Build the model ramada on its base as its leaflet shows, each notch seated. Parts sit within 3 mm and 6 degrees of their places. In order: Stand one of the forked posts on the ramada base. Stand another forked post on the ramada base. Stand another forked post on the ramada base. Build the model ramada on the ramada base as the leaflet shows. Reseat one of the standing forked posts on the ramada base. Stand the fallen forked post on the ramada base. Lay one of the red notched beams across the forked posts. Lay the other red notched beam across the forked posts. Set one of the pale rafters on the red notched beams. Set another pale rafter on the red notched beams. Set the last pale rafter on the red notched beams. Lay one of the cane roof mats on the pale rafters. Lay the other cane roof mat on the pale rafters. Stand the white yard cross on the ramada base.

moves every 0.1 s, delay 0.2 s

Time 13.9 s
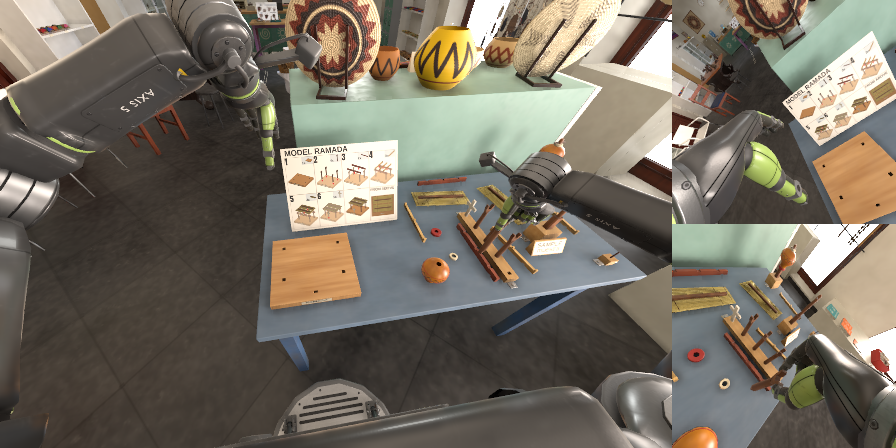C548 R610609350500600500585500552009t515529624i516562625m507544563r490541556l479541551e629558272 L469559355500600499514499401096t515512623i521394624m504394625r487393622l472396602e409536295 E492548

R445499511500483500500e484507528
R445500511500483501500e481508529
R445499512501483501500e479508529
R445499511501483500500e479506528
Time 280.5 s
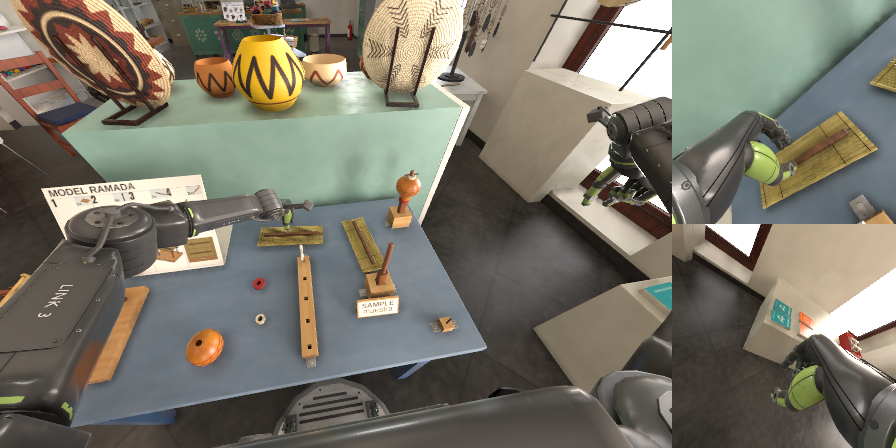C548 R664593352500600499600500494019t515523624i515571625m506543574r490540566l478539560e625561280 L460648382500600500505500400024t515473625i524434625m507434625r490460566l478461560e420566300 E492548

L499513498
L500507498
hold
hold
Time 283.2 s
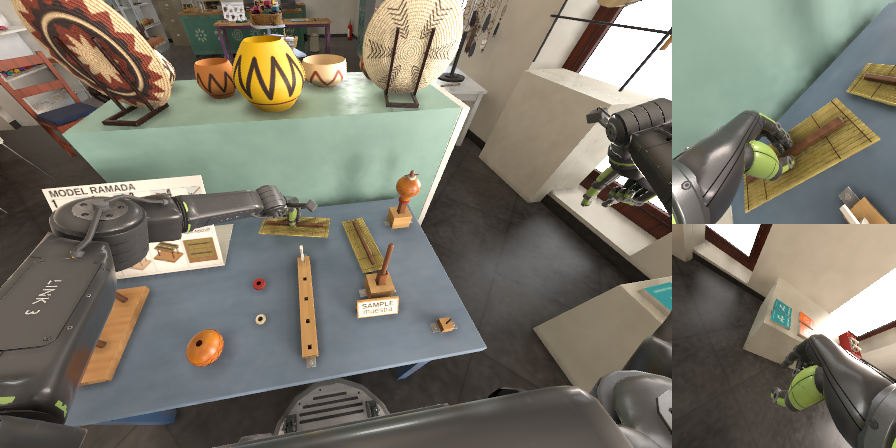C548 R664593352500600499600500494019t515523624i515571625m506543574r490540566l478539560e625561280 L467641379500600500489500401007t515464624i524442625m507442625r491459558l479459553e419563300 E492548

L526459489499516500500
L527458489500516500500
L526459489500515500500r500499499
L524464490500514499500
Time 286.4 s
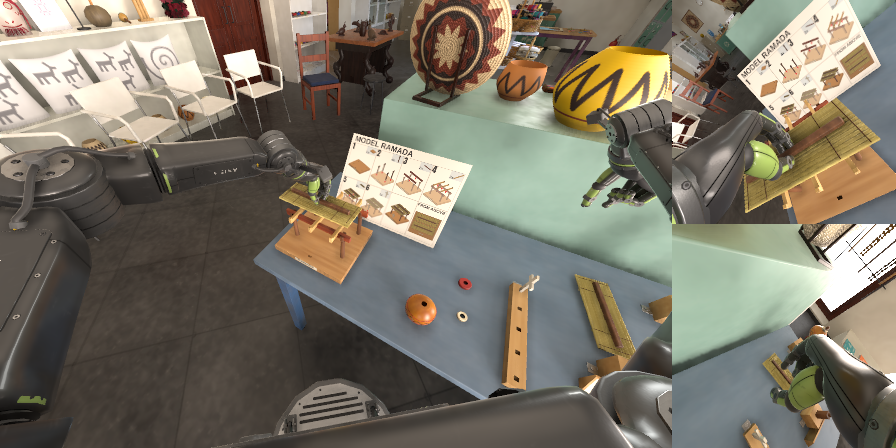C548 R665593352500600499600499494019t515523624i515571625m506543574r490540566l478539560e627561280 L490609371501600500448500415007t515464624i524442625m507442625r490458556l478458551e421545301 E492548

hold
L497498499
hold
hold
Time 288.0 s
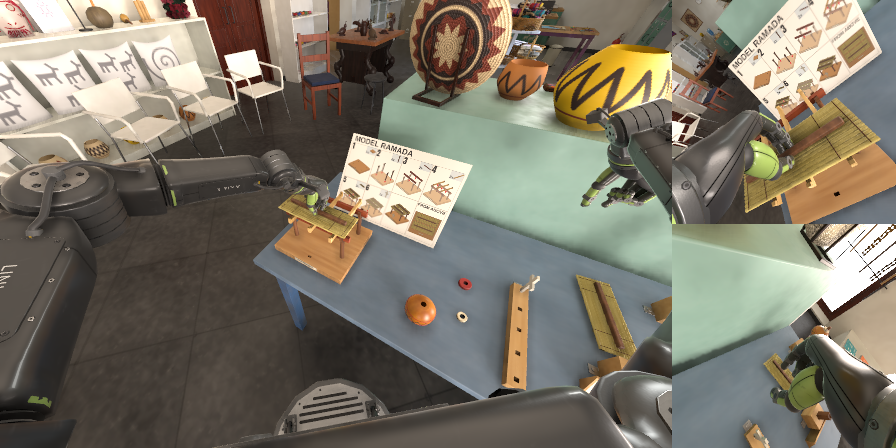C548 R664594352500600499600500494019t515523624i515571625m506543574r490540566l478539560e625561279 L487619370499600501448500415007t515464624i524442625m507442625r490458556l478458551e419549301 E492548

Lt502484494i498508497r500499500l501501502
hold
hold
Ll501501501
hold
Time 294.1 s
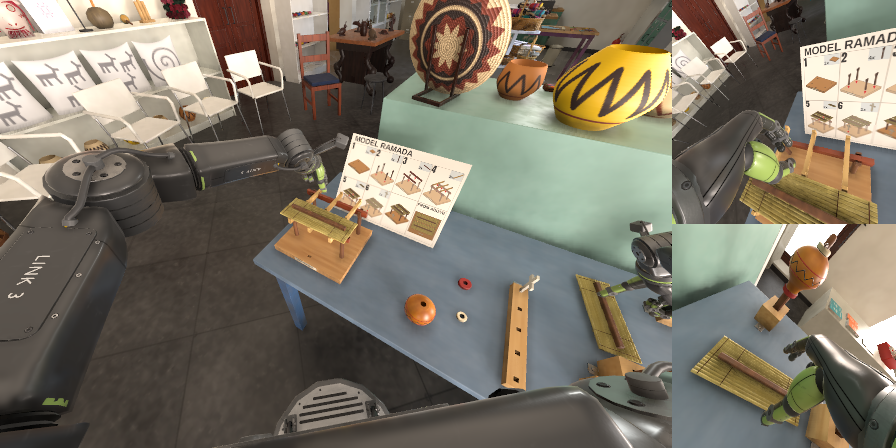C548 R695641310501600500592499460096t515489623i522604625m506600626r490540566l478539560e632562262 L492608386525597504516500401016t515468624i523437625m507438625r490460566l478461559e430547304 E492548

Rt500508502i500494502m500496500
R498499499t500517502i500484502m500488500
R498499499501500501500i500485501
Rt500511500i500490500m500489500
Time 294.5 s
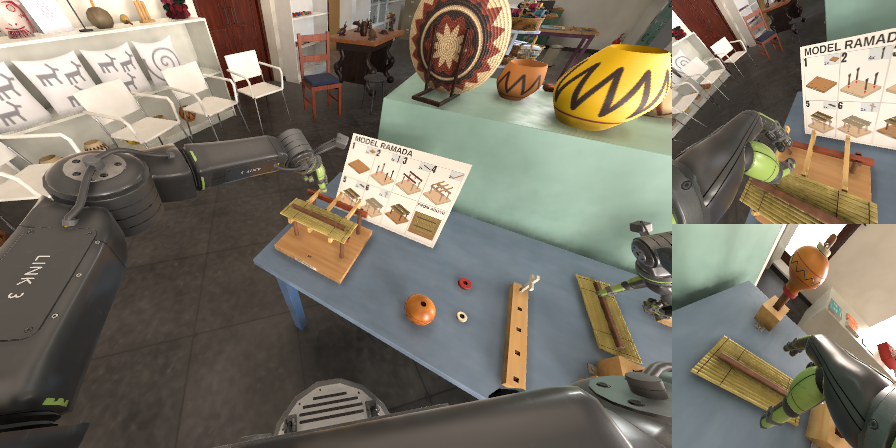C548 R695641310501600500592499460096t515489623i524605624m506605626r490540566l478539560e632562262 L492608386525597504516500401016t515468624i523437625m507438625r490460566l478461559e430547304 E492548

Rt500509499i500492499m500489499
Rt500511500i500490500m500488500
Rt500512500i500489500m500488500
R499499499t500511500i500488500m500488500
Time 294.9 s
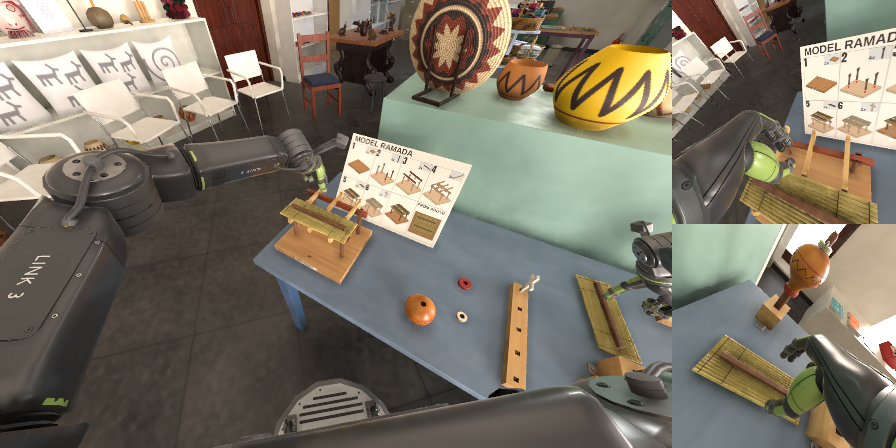C548 R694642310500600500592501460070t515505625i523589626m506592626r490540566l478539560e632561262 L492608386525597504516500401016t515468624i523437625m507438625r490460566l478461559e430547304 E492548

Rt500509500i500488500m500488500
Rt500509500i500488500m500488500
Rt500508500i500494500m500495500
Rt500503500i500496500m500495500
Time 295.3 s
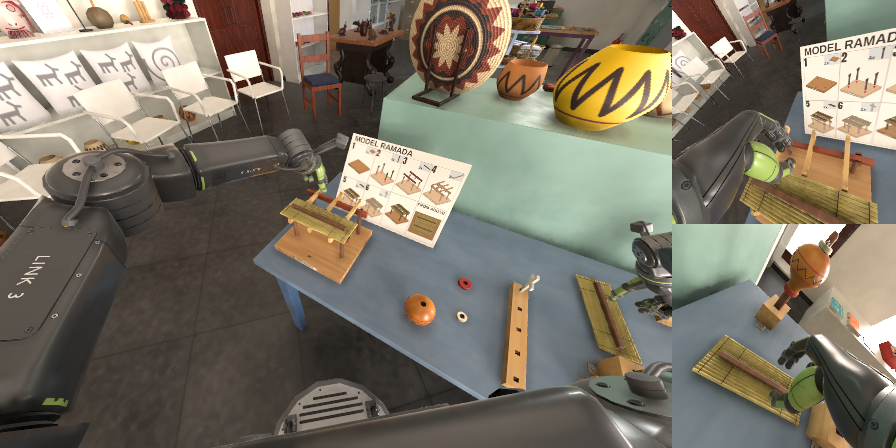C548 R694642310500600500592501460039t515520625i523573626m506575625r490540566l478539560e632562262 L492608386525597504516500401016t515468624i523437625m507438625r490460566l478461559e430547304 E492548

Rm500498500
R498498498t500505499i500496499m500495499r500500499l500500499
Rt500502500i500500499m500499500r499500500l501500500
Ri500501500
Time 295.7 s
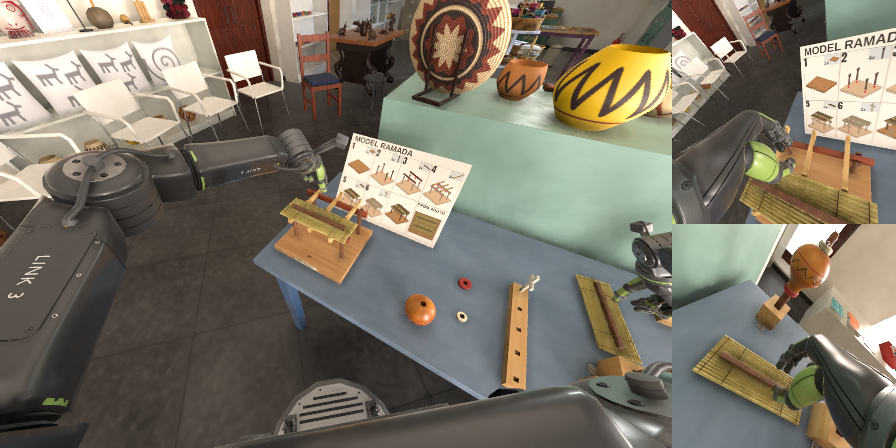C548 R694642310500600500592501460026t515526625i523566626m506568626r490540566l478539560e632562262 L492608386525597504516500401016t515468624i523437625m507438625r490460566l478461559e430547304 E492548

R499498498r500500501l500500501
hold
hold
R503507498
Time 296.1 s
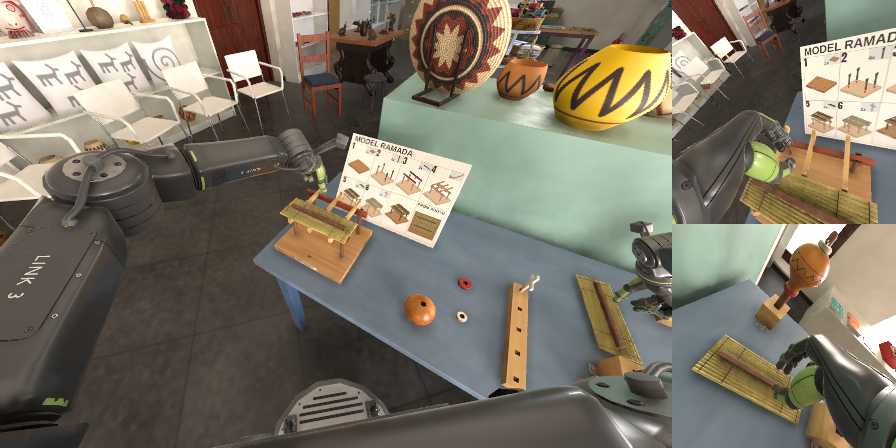C548 R694642310500600500592501460023t515528625i524566625m506566625r490540566l479539560e632561261 L492608386525597504516500401016t515468624i523437625m507438625r490460566l478461559e430547304 E492548

R507517498
R509527499499500500500
R510532499
R505530499
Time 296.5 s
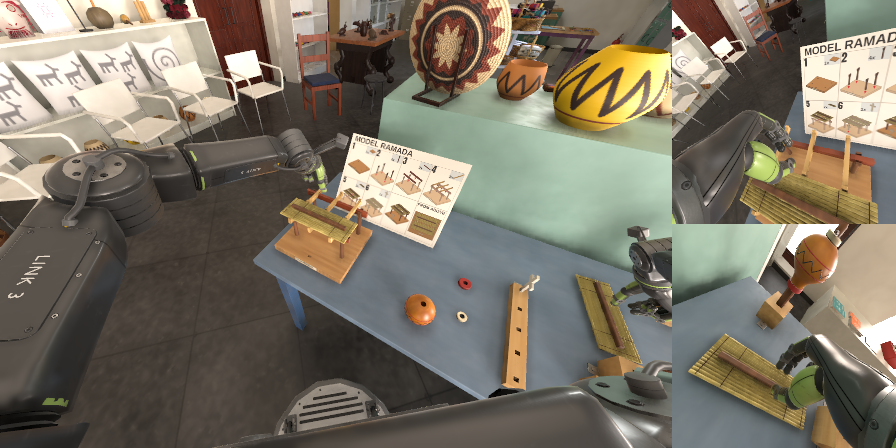C548 R697647310499600500592501460023t515528625i524566626m506566625r490540566l478539560e631565263 L492608386525597504516500401016t515468624i523437625m507438625r490460566l478461559e430547304 E492548

R500523498
R498514498 L498498498
R496510498500499500500
hold
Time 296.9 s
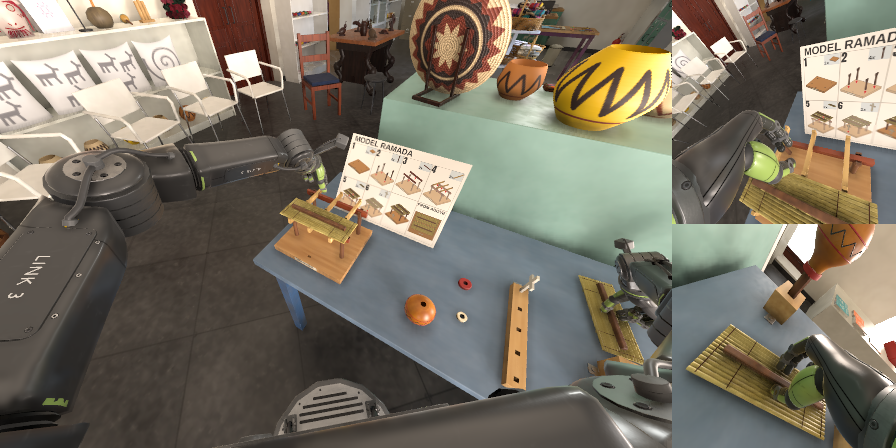C548 R700658310500600500592500460022t515527625i523564625m506565625r490540566l478539560e625578272 L492608386526597504516500401016t515468624i523437625m507438625r490460566l478461559e430547304 E492548

Rt499501500
hold
Ri501503501m500502501
hold
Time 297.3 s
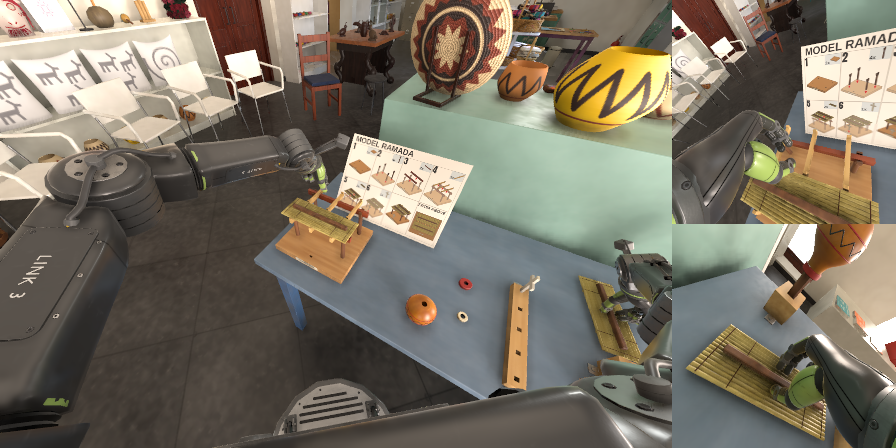C548 R701658310500600500592500461022t516527625i523564625m506565625r490540566l478539560e625580273 L493608386526597504515500401016t515468624i523437625m507438625r490460566l478461559e432547305 E492548

hold
R498507499
R499503499i501504501m500503501
R499500498t498502499
R498497498i501505501
R495497498499500499500t499502499
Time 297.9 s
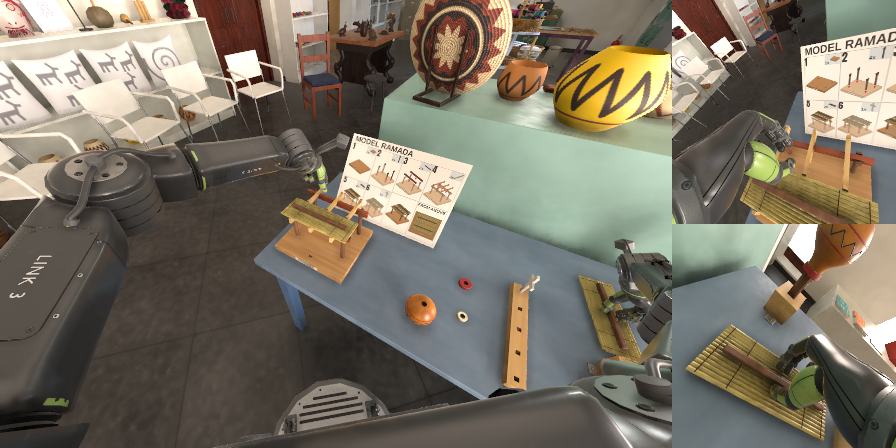C548 R701658310499600500592501461023t515527625i524564625m506565625r490540566l478539560e624580273 L492608386526597504516500401016t515468624i523437625m507438625r490460566l478461559e431547305 E492548

R493497498499501498500t500501500i500504501m501502501
Rt501499501m500499500
hold
Rt501499500i499498499
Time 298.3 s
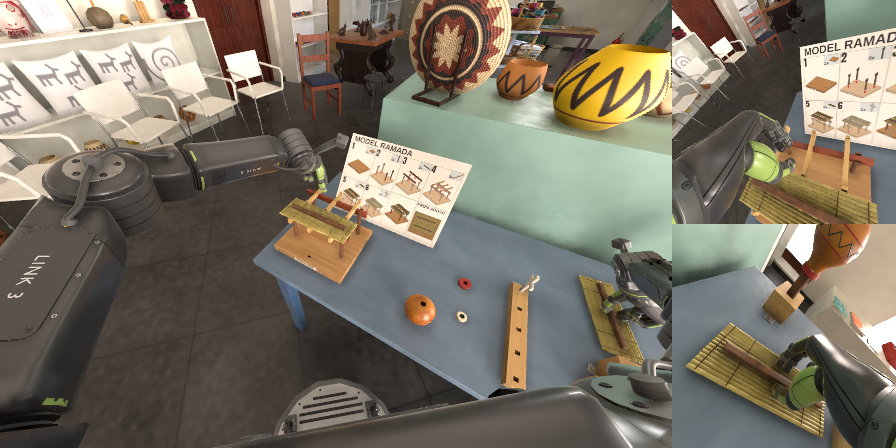C548 R699658310501600499592498460024t514529624i524569626m507568626r490540566l478539560e625577270 L492608386525597504516500401016t515468624i523437625m507438625r490460566l478461559e430547304 E492548

Ri500497500
Ri500497500
R498498498i500498500
hold
hold
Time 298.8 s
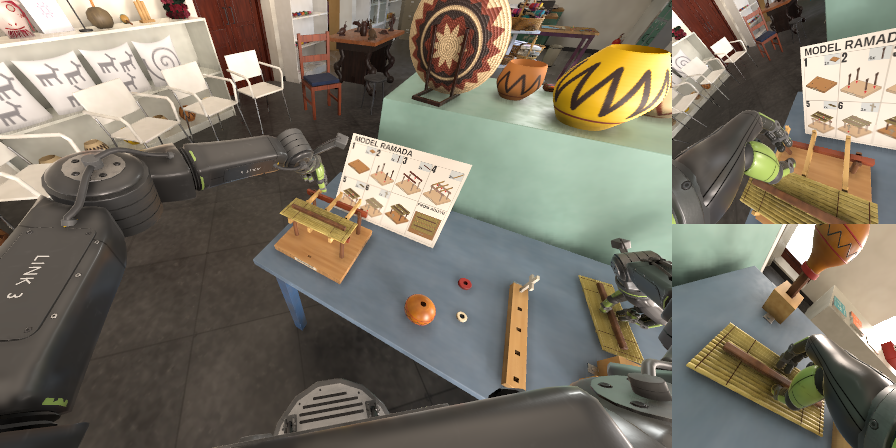C548 R699658310501600499592499460024t515528624i524567626m506566626r490540566l478539560e626577270 L492608386525597504516500401016t515468624i523437625m507438625r490460566l478461559e430547304 E492548

Rt500504500i500494499m500494499
Ri500494500
Rt500504500i500494500m500495500
Rt500503500i500495500m500496500
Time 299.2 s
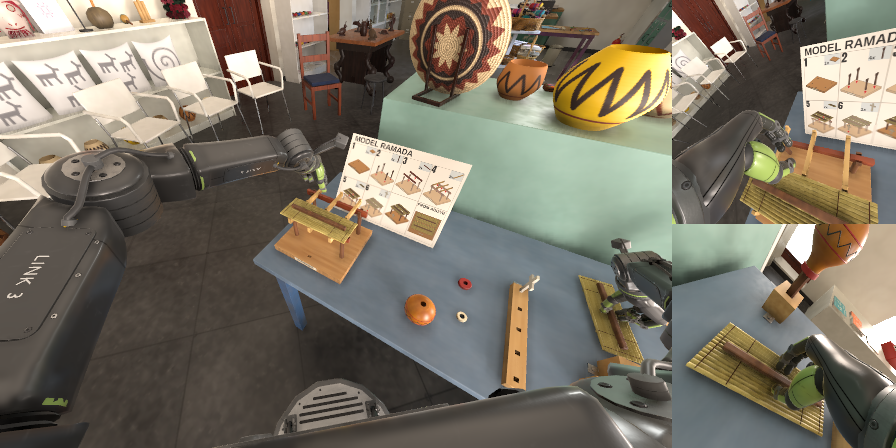C548 R699658310501600499592499460018t515529624i524563625m506563625r490540566l478539560e626577270 L492608386525597504516500401016t515468624i523437625m507438625r490460566l478461559e430547304 E492548

Rt500503500i500494500m500496500
Rt500504500i500494500m500495500
Rt500499500i500500499m500495500
Rt500501500i499497499m500499500
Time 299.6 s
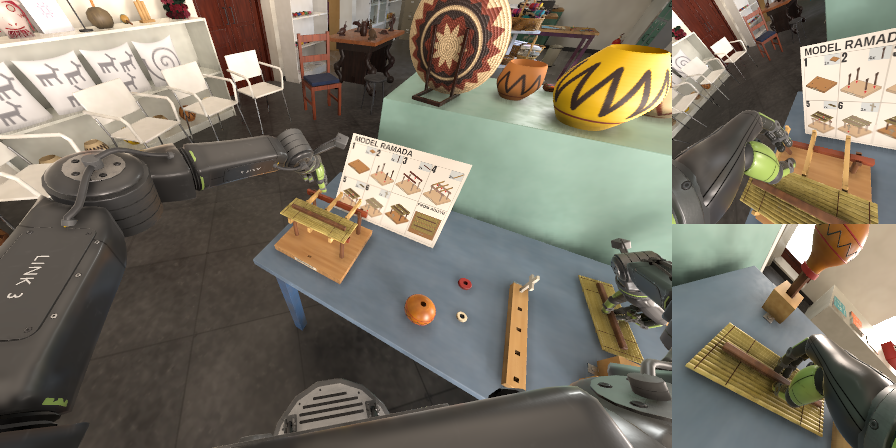C548 R699658310501600499592499460010t515533624i524557626m506558625r490540566l478539560e626577270 L492608386525597504516500401016t515468624i523437625m507438625r490460566l478461559e430547304 E492548

Rt501508497i499494498m500498498r500500499l501500499
Rt501516495i498492498m500496497r500500497l501500497
R498497499t502519494i498490497m499493497
R498490498m499493497r500500497l501500497e503491500 L498498498
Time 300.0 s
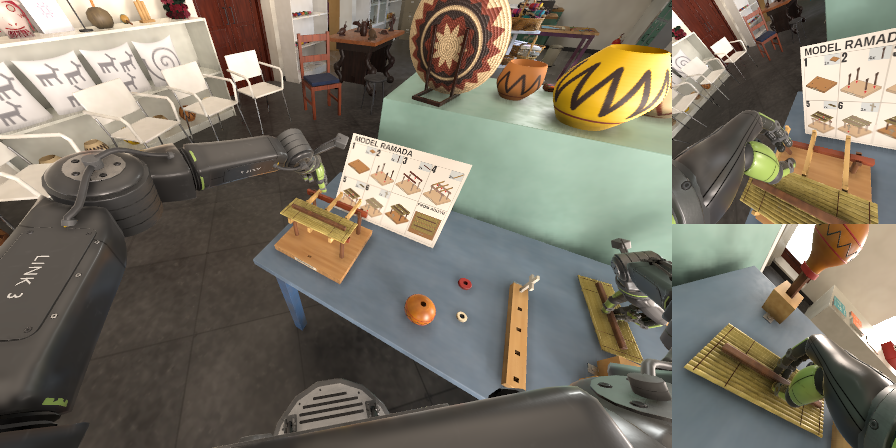C548 R699658310501600499592499460008t515532624i524555626m506556625r490540566l479539559e626577270 L492608386525597504516500401016t515468624i523437625m507438625r490460566l478461559e430547304 E492548

R499480498i498490496r500500497l501500497 L496497496
R498468499 L493496494
R494460500r500500497l500500498 L491496492
R489452502r500500497l500500498 L489497492
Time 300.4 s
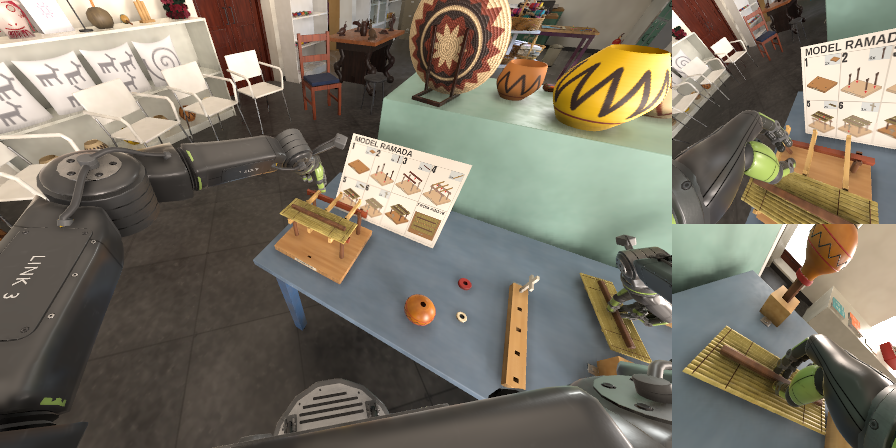C548 R698654309501600499592498460007t515534624i524555626m506556625r490540562l479539556e627573268 L491608385525597504516500401016t515468624i523437625m507438625r490460566l478461559e429547304 E492548

R483449506500499501500 L489498491
R474452510500496501500r500501497l500501498 L488498491
R465459514500493500500 L488497491
R457469516500491500500 L489497490e490495496
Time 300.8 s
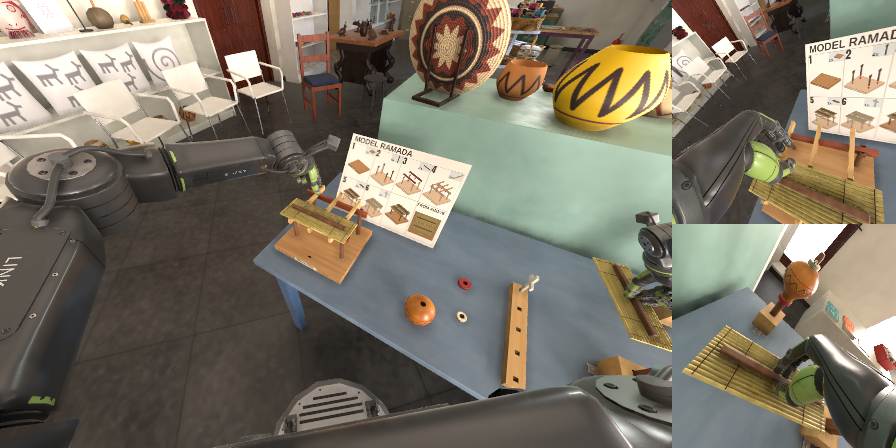C548 R693632312501600499592498461007t515534624i524555626m506556625r491540559l479539553e632558261 L487607382525597504516500401016t515468624i523437625m507438625r490460566l478461559e424545303 E492548

R453477518500489501500r499501499l500501499 L488498490e491493496
R450485520500489501500 L489499490e491495496
R449491520500489501500 L488498491e488500495
R447494521501489501500r500501499l500501499 L488498491e488501495
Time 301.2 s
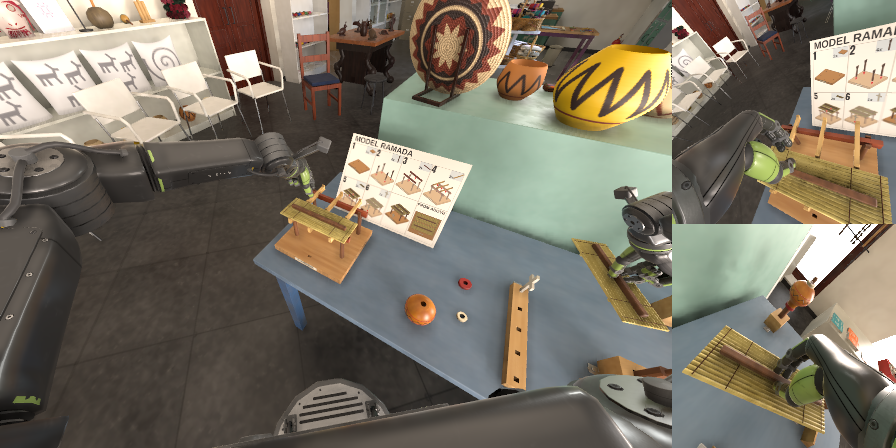C548 R674620319502600499597498475007t515534624i524555626m506556625r490541557l479541552e634549255 L482607378525597504516500401016t515468624i523437625m507438625r490460566l478461559e418543300 E492548

R448495520501489501500 L488499491e490498495
R448495519500489501500 L488499491
R448495519500488500500 L489499490
R448494520500488500500 L488498490
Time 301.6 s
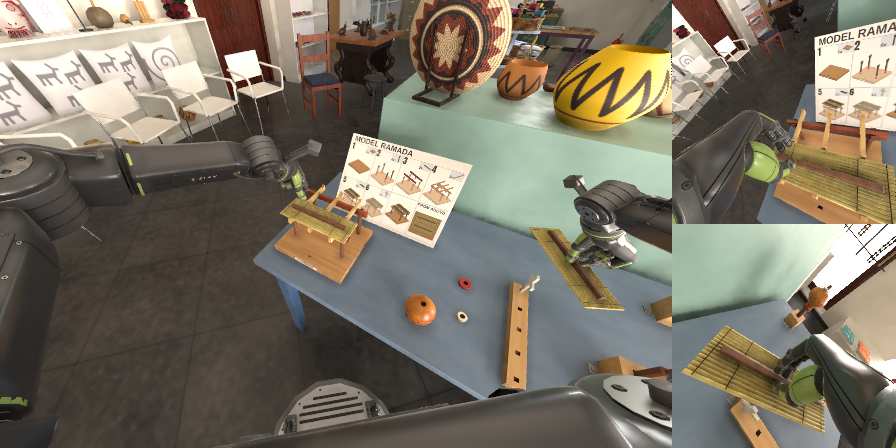C548 R654618328501600499599499489007t515534624i524555626m506556625r490542556l478542551e634551257 L478606375525597504516500401016t515468624i523437625m507438625r490460566l478461559e413542298 E492548

R448495520500489501500 L488499490
R447495520500489501500 L488499491
R448495520500489500500 L488499491
R448495520500489500500 L489499490
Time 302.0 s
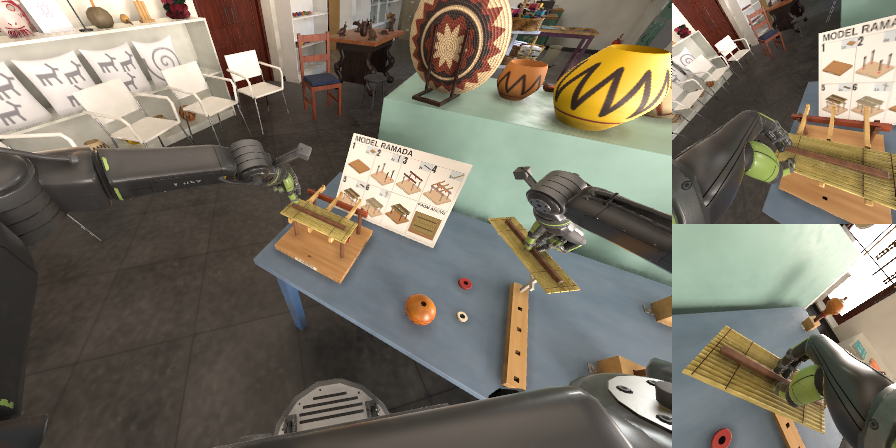C548 R632617337501600499600499507007t515534624i524555626m506556625r490542556l478542551e632559264 L473606371526597504516500401016t515468624i523437625m507438625r490460566l478461559e407541295 E492548

R449495519500489500500e483520530 L488499490
R449495519500489500500e480517532 L488499491
R448494519500489500500 L489499490
R448495519500489500500 L488499490
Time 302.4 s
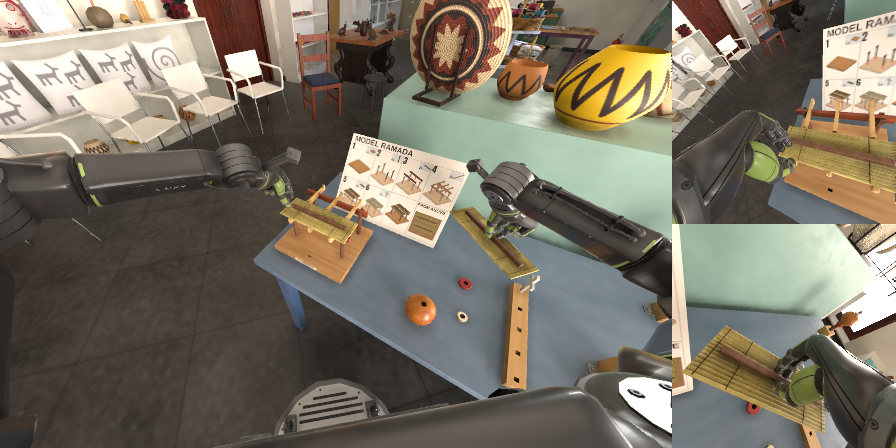C548 R609616346501600499597499523007t515534624i524555626m506556625r490542556l478542551e625570277 L468606367525597504516500401016t515468624i523437625m507438625r490460566l478461559e403541291 E492548

R449495519500489500500 L488499491
R449495519500489500500 L488499491
R448495519501489501500 L489499490
R448495519501489501500 L489498490
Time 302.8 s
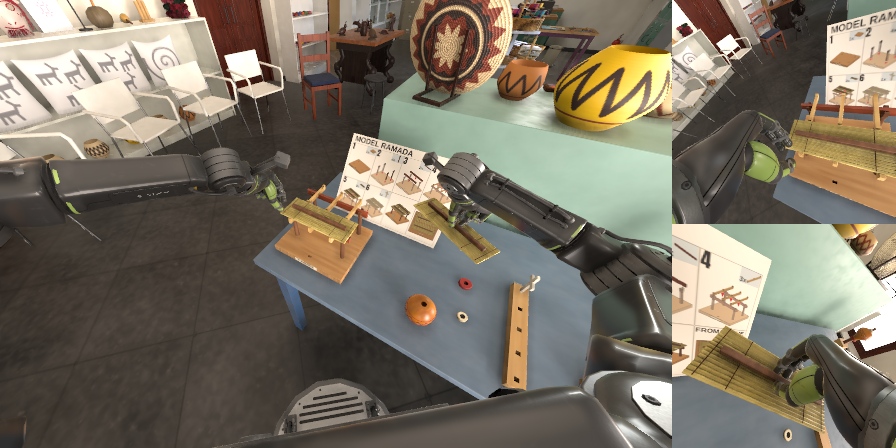C548 R584614356501600499591499541007t515534624i524555626m506556625r490542556l478542551e614577291 L463606363526597504516500401016t515468624i523437625m507438625r490460566l478461559e398541288 E492548

R448495519501488500500e465501528 L488498490
R449494519501488500500e465498526 L488499490
R449494519500489500500e463498524 L489499490
R449495519500489500500e461497522 L489499491
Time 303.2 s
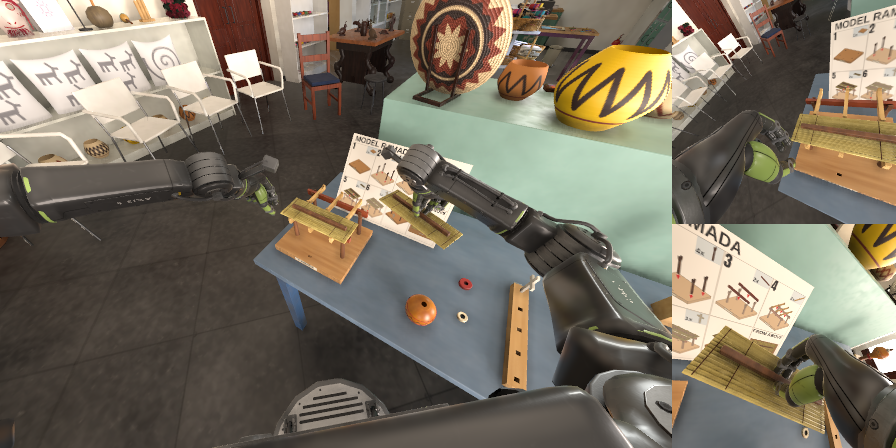C548 R561612366501600499583499556007t515534624i524555626m506556625r490542556l478542551e600579303 L458606359526597504516500401016t515468624i523437625m507438625r490460566l478461559e394540284 E492548

R449495519501489500500e459496520 L489499491
R449495519501489500500e460494517 L488500490
R449495519501489501500 L489500490
R449496519501489501500t503517494m500492495r500501500 L489499491
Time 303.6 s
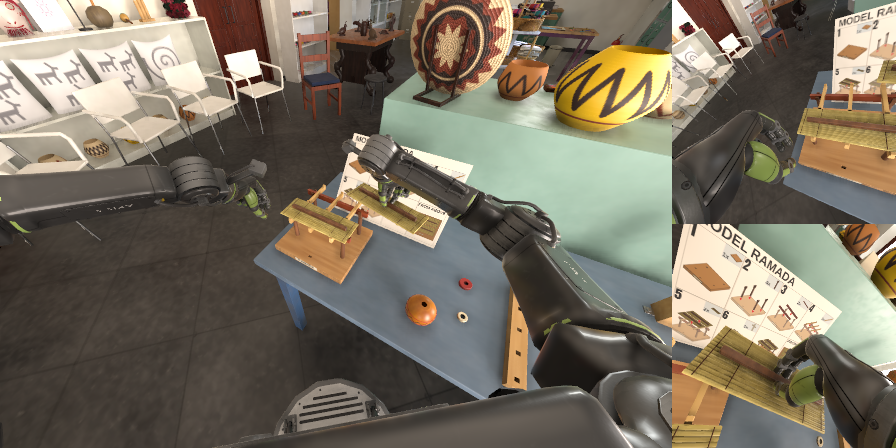C548 R539611375502600499572500569007t515534624i524555626m506556625r490542556l478542551e583578313 L453606355526597504516500401016t515468624i523437625m507438625r490460566l478461559e390541279 E492548

R450497519500489500500 L490498490
R450500519500489500500 L490498490
R452503518501490501500 L490499491
R461508514501493501500 L491499493
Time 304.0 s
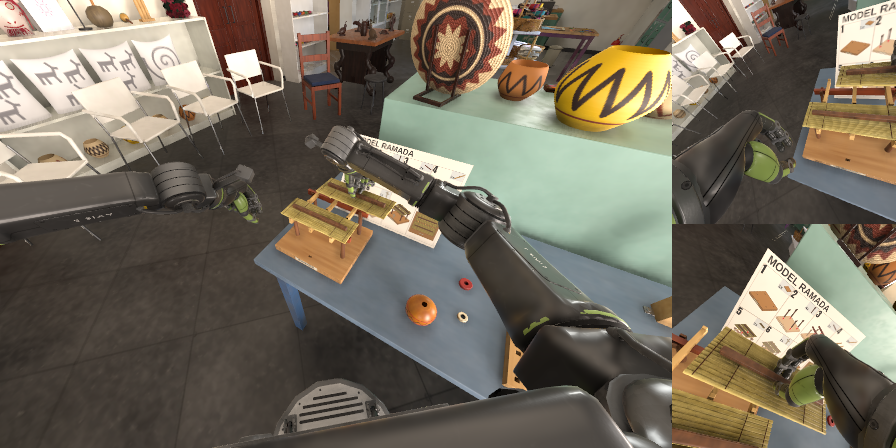C548 R519610383502600499561500579007t515534624i524555626m506556624r490543556l478542551e564575319 L449606352526597504516500401016t515468624i523437625m507438625r490460566l478461559e386541274 E492548

R474511510501496500500 L494499494
R487510505 L498499496
R497507501 L500498497
R501504499501500501500
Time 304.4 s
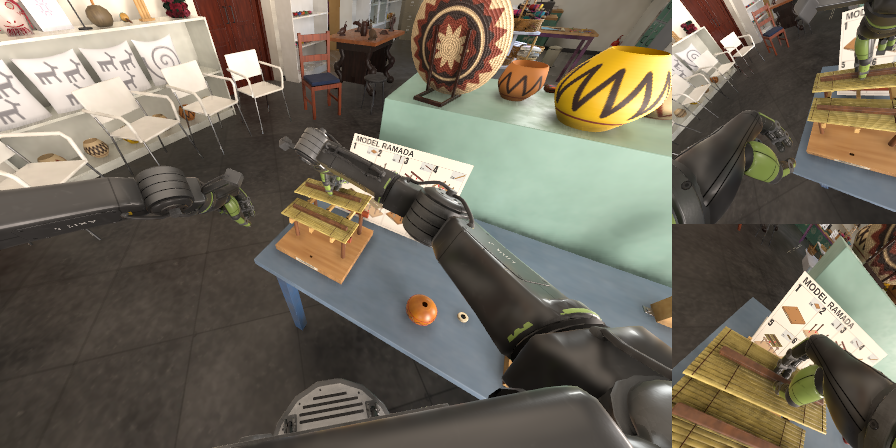C548 R501614390502600499551500586007t515534624i524555626m506556624r490543556l478542551e547572319 L445606349526596504516499401016t515468624i523437625m507438625r490460566l478461559e383541270 E492548

R502501499
hold
hold
hold
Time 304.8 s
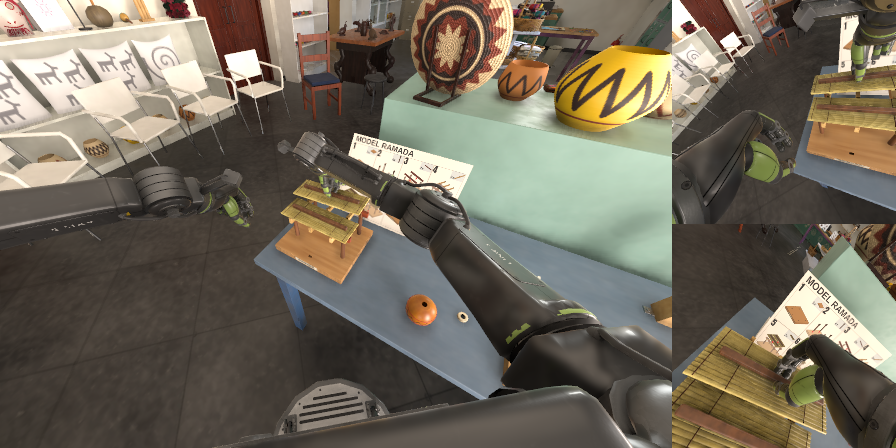C548 R501616390501600500551500586007t515534624i524555626m506556624r490543556l478542551e545573319 L445606348526597504515499401016t515468624i523437625m507438625r490460566l478461559e382541270 E492548

hold
R502498499m499493497 L502499499
R504499499 L504499500
hold
R502499499 L502499499
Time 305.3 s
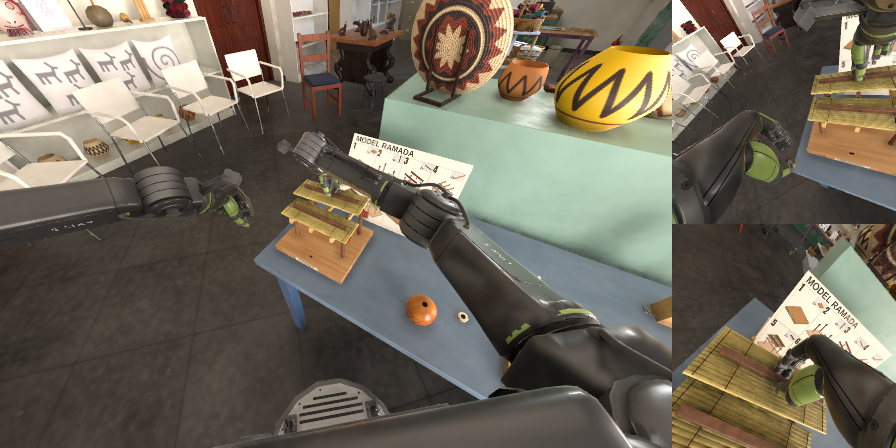C548 R501616390501600500551500586007t515534624i524555626m506556624r490543556l478542551e545573319 L445606348526597503516499401016t515468624i523437625m507438625r490460566l478461559e382541270 E492548

hold
hold
Rt503517494i498492497l501499502
hold
hold
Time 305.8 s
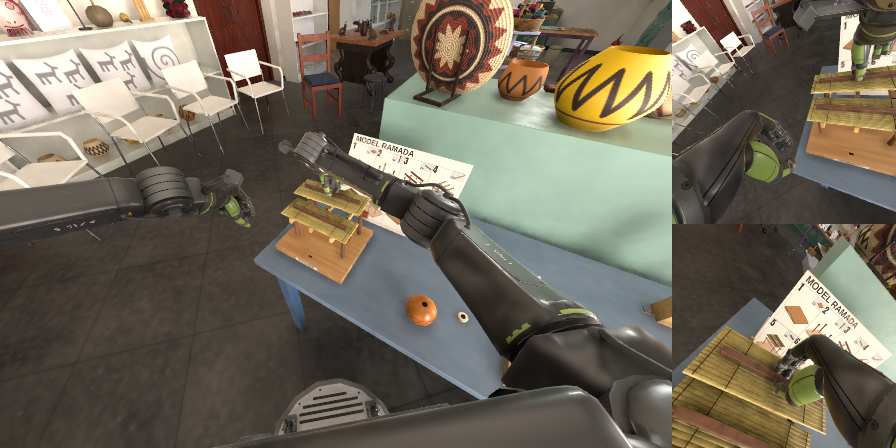C548 R501616391501600500552500586007t515534624i524555626m506557625r490543556l478542551e546573319 L445606349526597503516499401016t515468624i523437625m507438625r490460566l478461559e383541270 E492548

Ri498491497l501499501
hold
Rl501499501
hold
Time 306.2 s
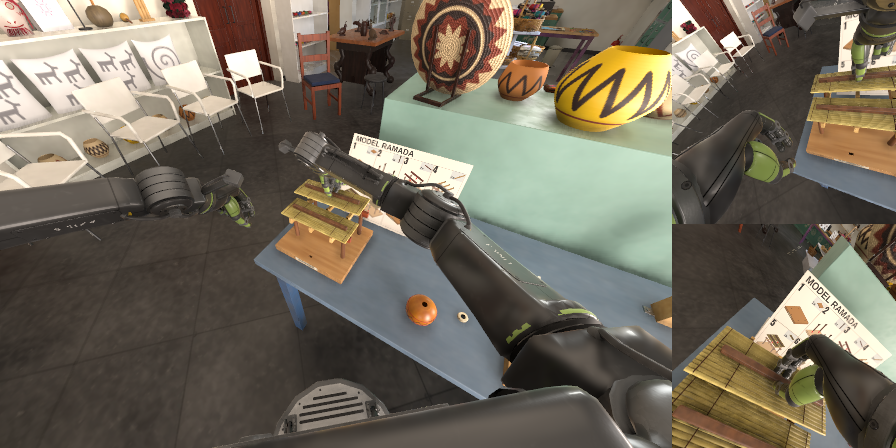C548 R501616391501600500551500586007t515534624i524556626m506557625r490543556l479541552e546573319 L445606349526597503516499401016t515468624i523437625m507438625r490460566l478461559e383541270 E492548

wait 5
R507503502504501501500
R512507506507503502500e513505499
R511507505505503502500
R505504501502501501500
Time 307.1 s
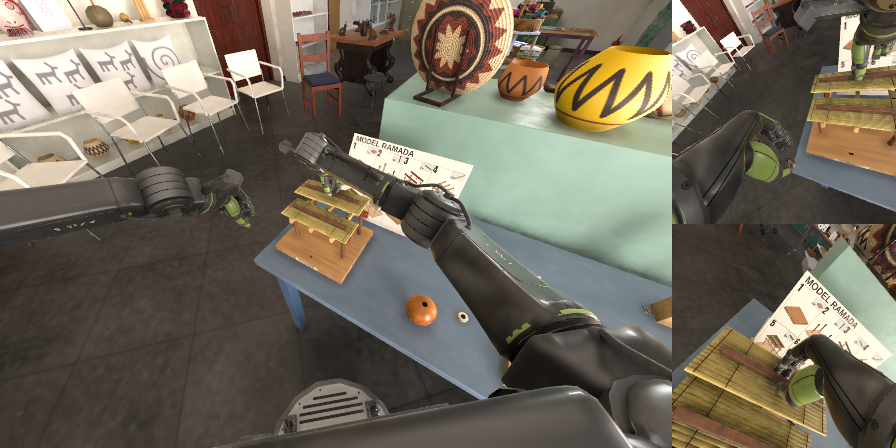C548 R502616391501600502552498585007t515534624i524556626m506557625r490543556l479540553e547574319 L445606349526597504516499401016t515468624i523437625m507438625r490460566l478461559e383541270 E492548

R502502499
hold
hold
hold
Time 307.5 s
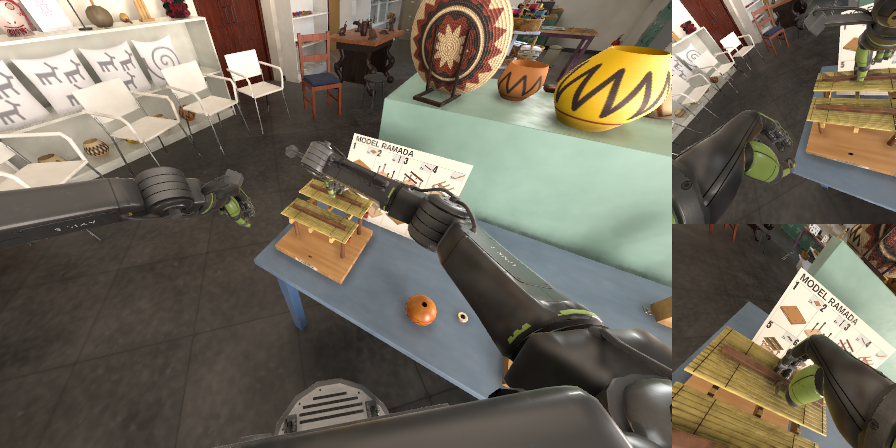C548 R504619393499600507554495584007t515534624i524556626m506557625r490543556l479540553e550576318 L445606349526597503516499401016t515468624i523437625m507438625r490460566l478461559e382542270 E492548

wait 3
R501500499
R502501499501500500500
R502503499
R501505499
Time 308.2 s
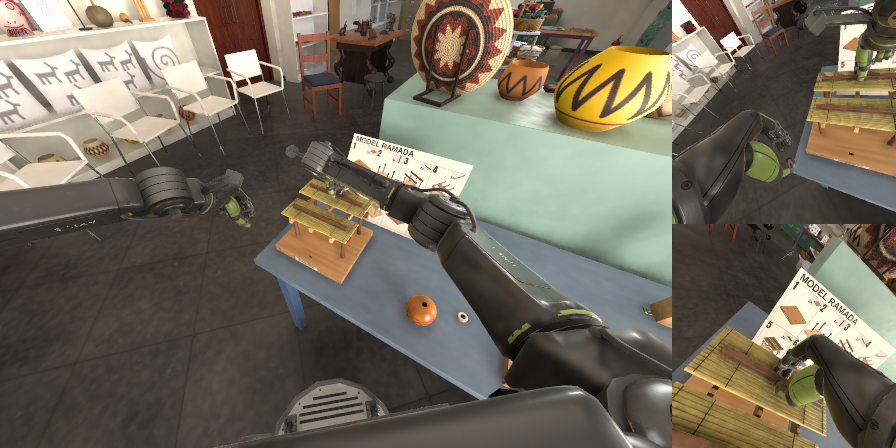C548 R504620393500600507554495584007t515534624i524556626m506557625r490543556l479540553e550576318 L445606349526597503516499401016t515468624i523437625m507438625r490460566l478461559e383542270 E492548

R500506499
R501506499
R502504499
R502503498
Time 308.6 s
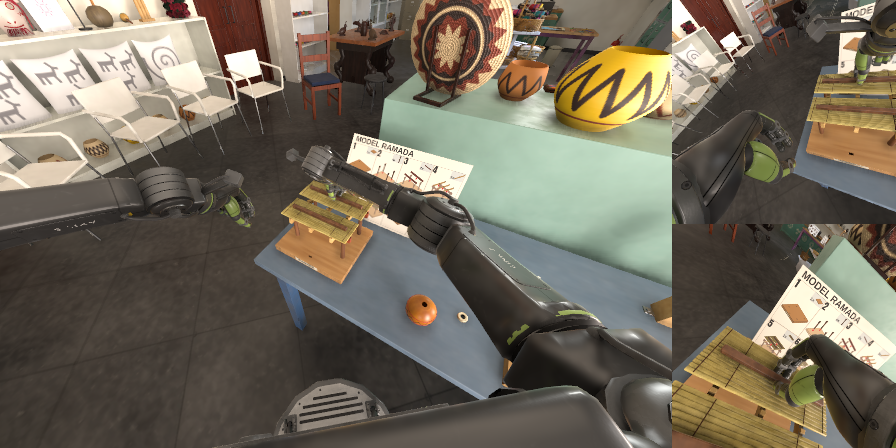C548 R504622393500600507554494584007t515534624i524556626m506557625r490543556l479540553e549577318 L445606349526597503516499401016t515468624i523437625m507438625r490460566l478461559e383542270 E492548

hold
R501499499
hold
hold
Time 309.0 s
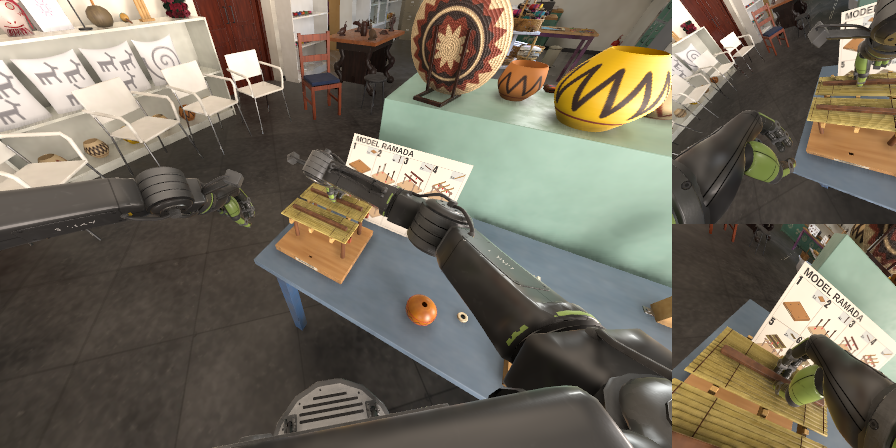C548 R505624393500600507554494584007t515534624i524556626m506557625r490543556l479540553e550578318 L445606349526597504516499401016t515468624i523437625m507438625r490460566l478461559e383542270 E492548

hold
Rt501509497i499495498m500496498l500499501
R501498499t501500500i500499500m500499500l500500501
R501497499t500498500i500502500m500502500l500501500
Rt500496500i500504500m500504500l500501500
R501497498
R502496498
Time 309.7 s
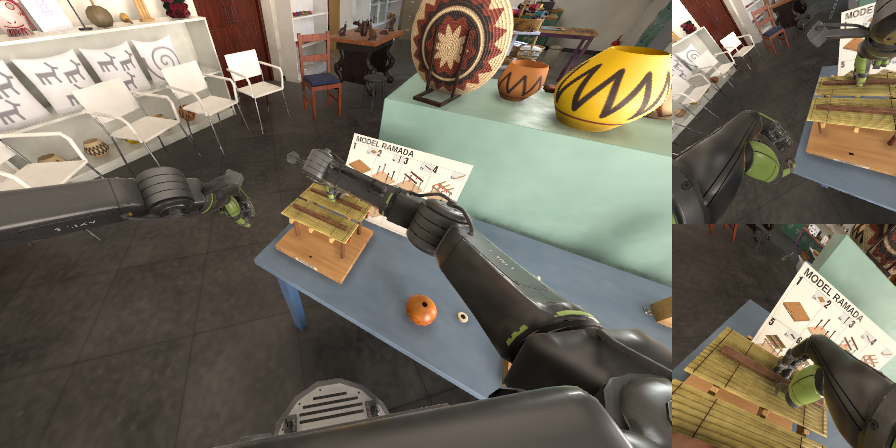C548 R504624393500600507554494584010t515532624i524557626m506557625r490543556l479540553e549578318 L445606349526597503516499401016t515468624i523437625m507438625r490460566l478461559e383542270 E492548

R502490499t500501500i500504499m500502500r500498503l500500502
R502482498r500499503l500500503
R501472498r500498507l500500503
R501463499i499501500r500500504l500500503
